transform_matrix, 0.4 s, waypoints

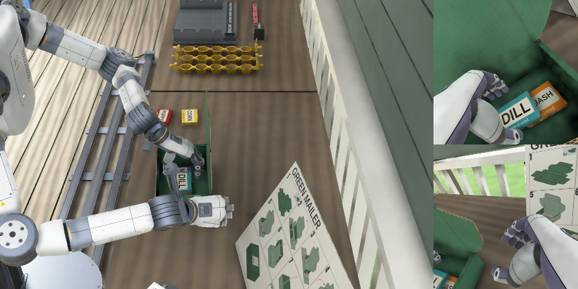R 596 -292 129, 3 73 -68, 100 -4 0, 46, tips 15 16 124, 21 77 125, 4 77 125, -12 77 121, -28 80 109. L 536 -75 60, 0 0 -100, -100 4 0, 70, tips 15 -4 124, 21 -89 125, 4 -89 126, -13 -90 121, -27 -91 108. Base. Camera 513 -1394 1135, 8 80 -59, 99 -11 -1
right matrix: 0.030 0.999 0.030 0.596 0.678 -0.042 0.734 -0.292 0.734 -0.002 -0.679 0.129; gripper: 0.046; thumb: 0.015 0.016 0.124; index: 0.021 0.077 0.125; middle: 0.004 0.077 0.125; ring: -0.012 0.077 0.121; little: -0.028 0.080 0.109
left matrix: -0.042 -0.999 -0.003 0.536 -0.999 0.042 -0.001 -0.075 0.001 0.003 -1.000 0.060; gripper: 0.070; thumb: 0.015 -0.004 0.124; index: 0.021 -0.089 0.125; middle: 0.004 -0.089 0.126; ring: -0.013 -0.090 0.121; little: -0.027 -0.091 0.108
base: 0.000 0.000 0.000

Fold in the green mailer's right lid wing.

right matrix: 0.030 0.999 0.030 0.597 0.678 -0.042 0.734 -0.292 0.734 -0.002 -0.679 0.130; little: -0.027 0.079 0.109
left matrix: -0.206 -0.979 -0.003 0.532 -0.979 0.206 0.000 -0.068 0.000 0.003 -1.000 0.060; gripper: 0.049; thumb: 0.015 -0.013 0.124; index: 0.021 -0.081 0.125; middle: 0.004 -0.082 0.125; ring: -0.013 -0.080 0.122; little: -0.027 -0.083 0.109
